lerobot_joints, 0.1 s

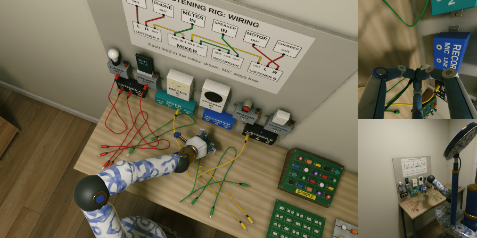R joints -54 40 -69 123 115 22 -54, 609 -64 100, 70 -21 -69, 42 -65 63, 6, tips 0 -14 132, 6 3 130, -11 6 133. Torso joints 461. Base. Camera 199 -93 1282, 35 13 -93, 38 -92 1
{"j1.pos": -53.6, "j2.pos": 40.2, "j3.pos": -69.1, "j4.pos": 122.7, "j5.pos": 115.0, "j6.pos": 22.0, "j7.pos": -54.4, "grip.pos": 4, "thumb_x.pos": 0.0, "thumb_y.pos": -13.6, "thumb_z.pos": 131.8, "index_x.pos": 6.2, "index_y.pos": 3.2, "index_z.pos": 129.9, "middle_x.pos": -10.7, "middle_y.pos": 6.4, "middle_z.pos": 132.5, "t1.pos": 460.7, "forward.pos": 0.0, "left.pos": 0.0, "turn_left.pos": 0.0}

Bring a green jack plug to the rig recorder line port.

{"j1.pos": -45.9, "j2.pos": 40.3, "j3.pos": -65.0, "j4.pos": 118.1, "j5.pos": 114.7, "j6.pos": 25.4, "j7.pos": -49.4, "grip.pos": 0, "thumb_x.pos": 0.0, "thumb_y.pos": -2.9, "thumb_z.pos": 123.2, "index_x.pos": 5.4, "index_y.pos": 2.9, "index_z.pos": 131.0, "middle_x.pos": 2.2, "middle_y.pos": -6.5, "middle_z.pos": 117.6, "t1.pos": 460.6, "forward.pos": 0.0, "left.pos": 0.0, "turn_left.pos": 0.0}
